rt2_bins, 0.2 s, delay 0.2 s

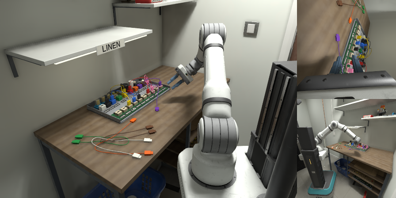R 145 -601 126, 79 13 -61, 61 -2 79, 31. Base. Camera 268 553 651, 1 -88 -47, -100 1 -4

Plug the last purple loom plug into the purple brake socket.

0 123 140 122 96 123 177 184 128 128 128
